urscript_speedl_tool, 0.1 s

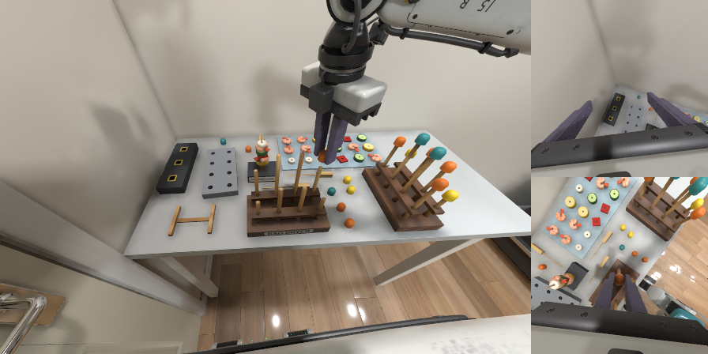R 132 255 304, 12 99 7, 51 0 -86, 23. L -216 -24 441, -30 82 49, 85 0 52, 128. Camera 459, 0 74 68, 100 0 0

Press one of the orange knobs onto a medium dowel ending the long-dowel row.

speedl(in_tool([0.000, 0.000, 0.000, 0.00, 0.00, 0.00]), a=5) # right
rq_move(254) # right
speedl(in_tool([0.000, -0.001, 0.000, 0.00, 0.00, 0.00]), a=5) # left
rq_move(0) # left
